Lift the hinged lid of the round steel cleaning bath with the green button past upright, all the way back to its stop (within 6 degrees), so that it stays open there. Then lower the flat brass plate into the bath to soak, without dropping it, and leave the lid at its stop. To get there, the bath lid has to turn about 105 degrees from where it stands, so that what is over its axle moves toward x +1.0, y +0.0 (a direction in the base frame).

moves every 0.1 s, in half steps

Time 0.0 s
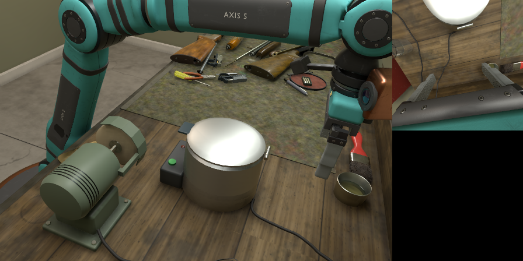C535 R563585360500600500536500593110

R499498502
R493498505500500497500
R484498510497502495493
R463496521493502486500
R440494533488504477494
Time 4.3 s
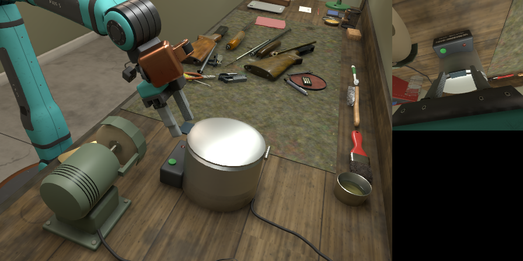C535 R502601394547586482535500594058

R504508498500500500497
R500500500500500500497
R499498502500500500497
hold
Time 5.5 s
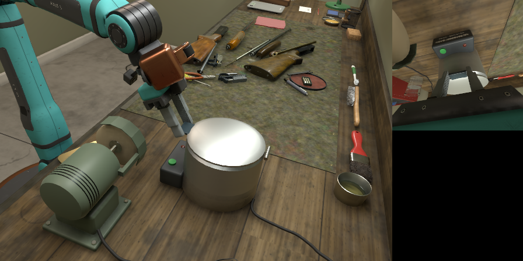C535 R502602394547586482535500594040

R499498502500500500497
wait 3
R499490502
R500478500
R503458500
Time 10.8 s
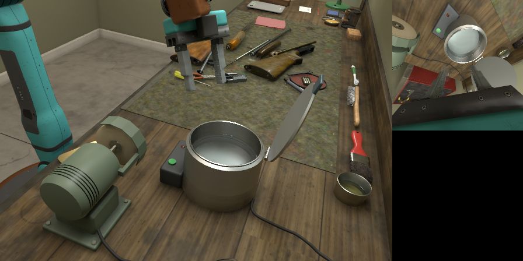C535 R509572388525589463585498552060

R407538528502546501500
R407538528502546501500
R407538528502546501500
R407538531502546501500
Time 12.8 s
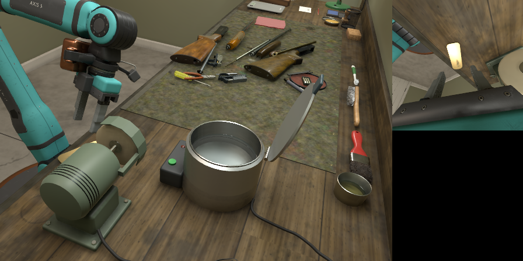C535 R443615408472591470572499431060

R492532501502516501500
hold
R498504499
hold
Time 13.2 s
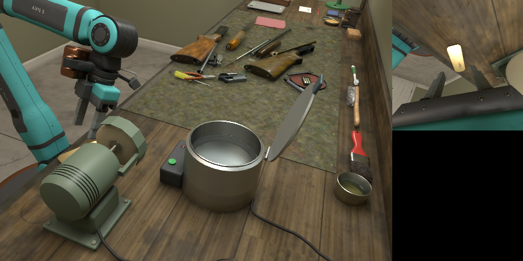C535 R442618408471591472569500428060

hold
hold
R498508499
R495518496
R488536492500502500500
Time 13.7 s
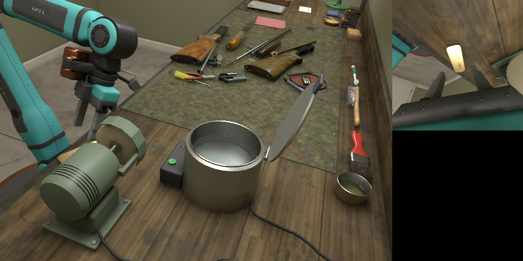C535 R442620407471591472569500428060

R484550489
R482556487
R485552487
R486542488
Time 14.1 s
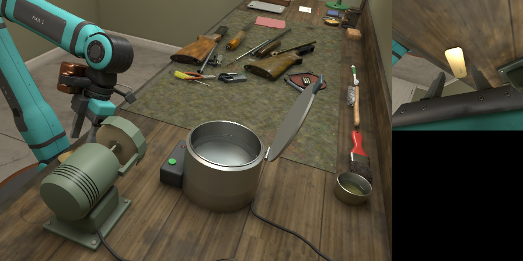C535 R439628405470591472568500427060

R489530491
R494518495
hold
hold
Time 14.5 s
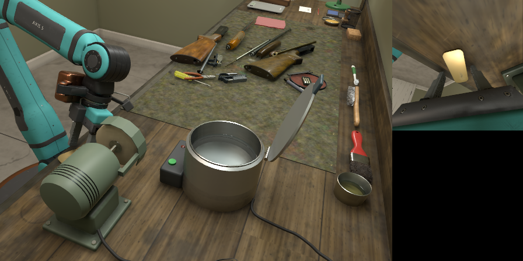C535 R438632404470591472568500427060

R498500499500500500460
R498500499500500500460
R498500499500500500460
R500500500500500500490
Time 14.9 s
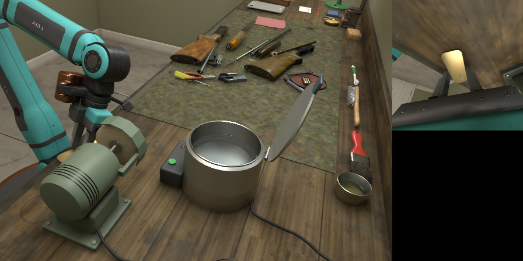C535 R438632404470591472568500427037

R500500500500500500490
R500500500500500500490
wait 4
R501490498500496500500
R501478498500490500500
R506452500500480500500
R513430503500472500500
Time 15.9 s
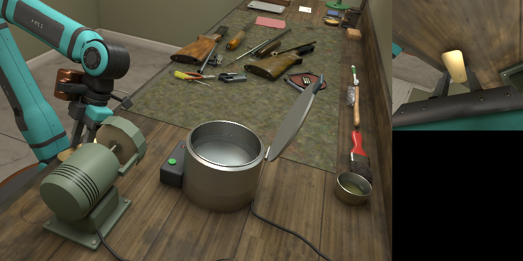C535 R438629404472591471572500430037

R528412511500464500500
R542408515500460500500
R558410521498456499500
R569418527500454500500
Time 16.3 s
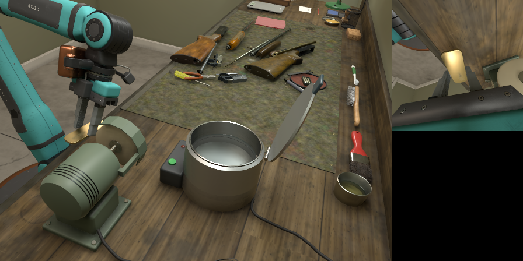C535 R444615406478591465585500447037

R577422529500454500500
R582426528500454500500
R588432520501454498500
R593438511501454498500
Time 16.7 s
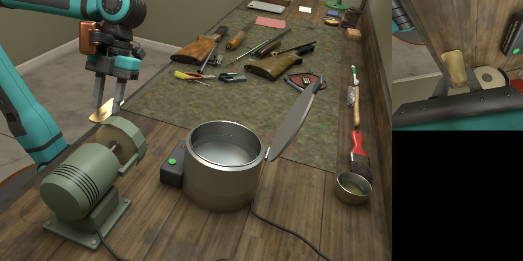C535 R457603411488591461596500471037

R601448499501454498500
R605456488500454500500
R607466476500454500500
R608472469498454499500
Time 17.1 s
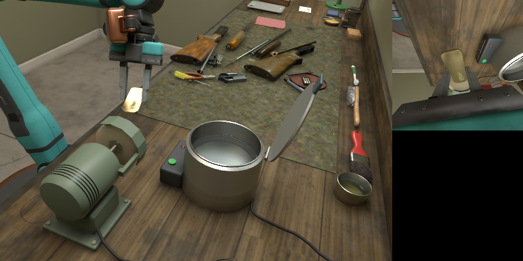C535 R474595410499591459600500497037

R606480462498454499500
R604484455498454499500
R603490451498454499500
R601494447500454497500
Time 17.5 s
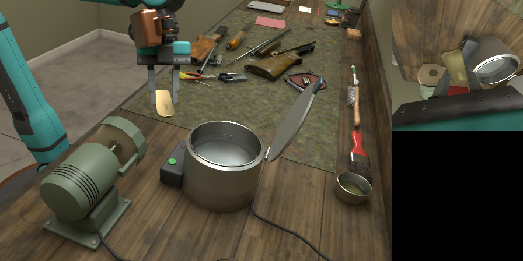C535 R492592403509591460597501524037

R599498445500454497500
R598500444498454499500
R596500443498454499500
R595502442498454499500
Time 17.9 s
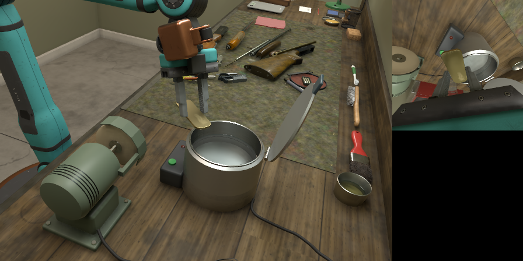C535 R508592394519591464588500548037

R589500445500458497500
R581502451498462499500
R562500464498470499500
R543500474498478499500
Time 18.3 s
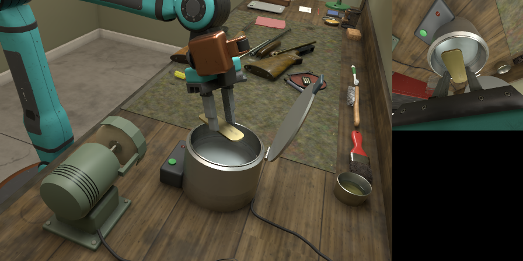C535 R523593386527591469575500567037

hold
R508496494
hold
hold
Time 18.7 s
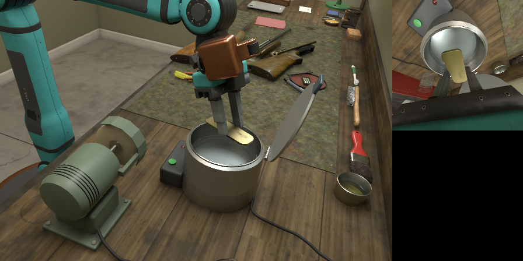C535 R526593384529591471571500570037

hold
hold
R499506502
R499516502
R497534503
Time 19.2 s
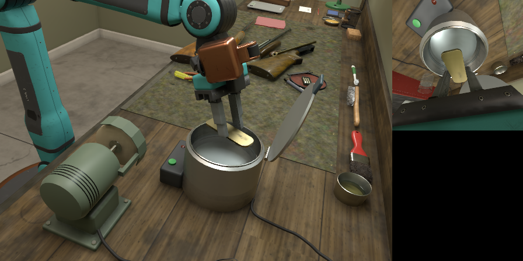C535 R526595384529591471571500570037

R496552502
R497570500
R497580500
R499578502
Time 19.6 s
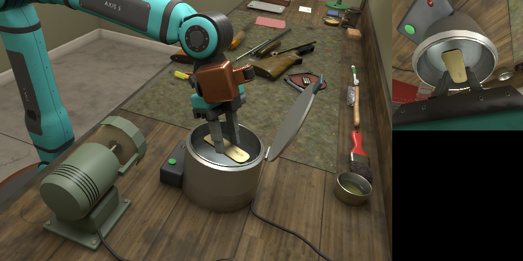C535 R526607384529591471571500570037

R497570503
R497554503
R499540502
R499528502
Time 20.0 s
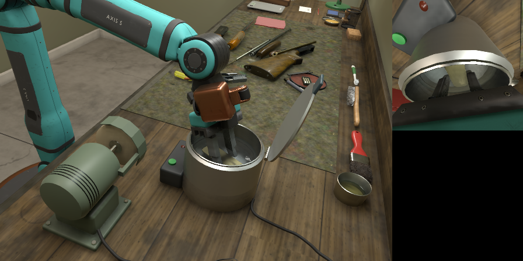C535 R526616384529591471571500570037

R499520502
R497512500
hold
hold
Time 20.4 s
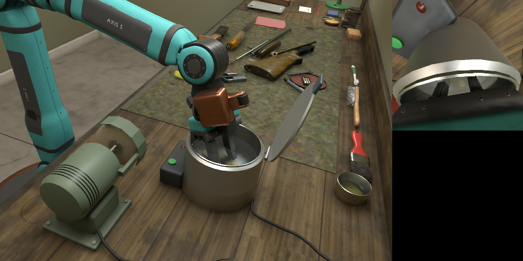C535 R526618384529591471571500570037

R499500502500500500500
hold
hold
R499500502500500500515
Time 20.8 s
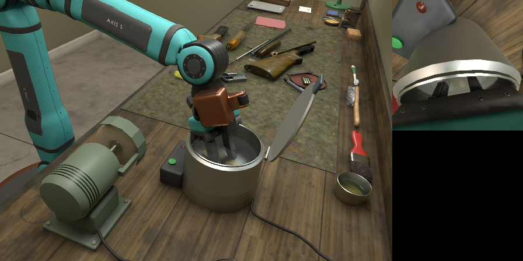C535 R526618384529591471571500570037

hold
hold
hold
R499494502
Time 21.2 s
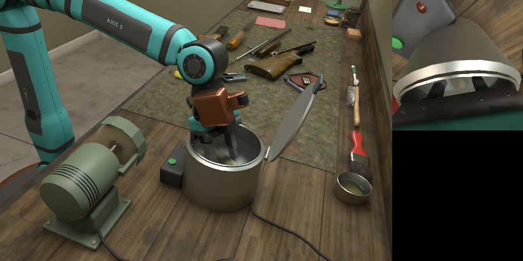C535 R525618384529591471571500570052

R499482502
R497460503498500499504
R493430505497500497500
R491402508495500496505
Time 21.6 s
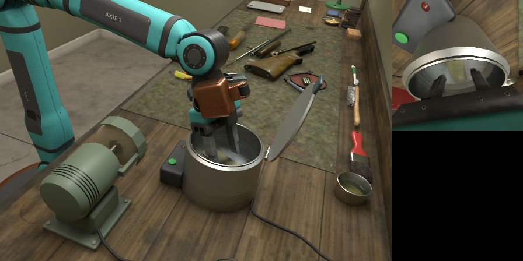C535 R525612385529591470571500570061

R488380511495500496500
R483370517495500496504
R479368521495500493500
R472374526495500493504
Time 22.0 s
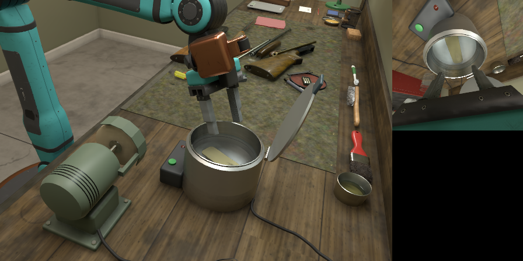C535 R523591387532589468571500570069

R470384529
R472406526495500496500
R479432521
R485460514
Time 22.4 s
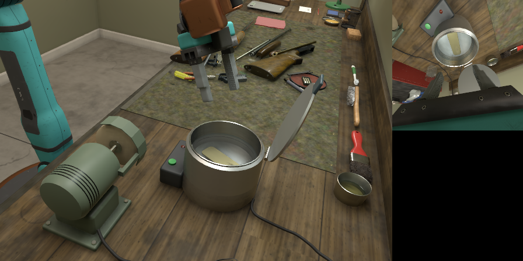C535 R519576391534588466571500570069

R491478508
hold
hold
hold
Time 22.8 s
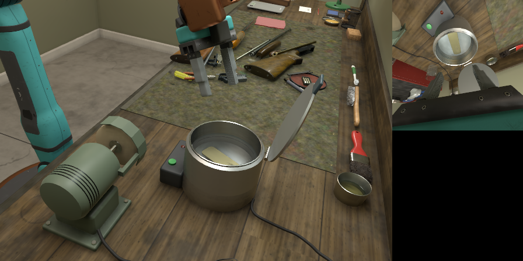C535 R518574392534588466571500570069

hold
hold
hold
hold
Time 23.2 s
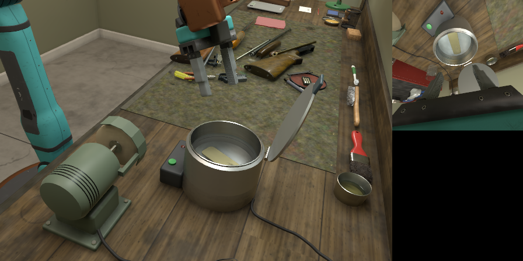C535 R518574392534588466571500570069

hold
hold
hold
hold
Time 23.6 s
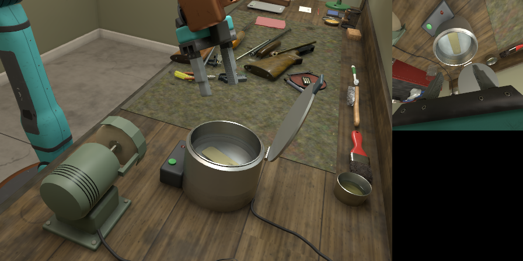C535 R518574392534588466571500570069

hold
hold
hold
hold
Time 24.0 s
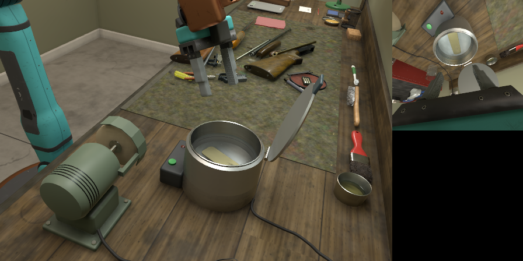C535 R518574392534588466571500570069

done
